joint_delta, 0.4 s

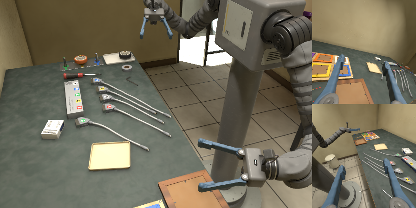R joints 0 45 24 130 -102 105 -74, 370 -235 274, 21 88 -43, 98 -21 5, 124. L joints -16 29 42 107 -90 64 -69, 484 491 192, 91 -42 -3, -40 -89 21, 124. Camera 780 941 776, -27 -76 -59, -95 33 1

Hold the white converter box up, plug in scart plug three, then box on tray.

R499499501500500500500500 L656457278421651364477500
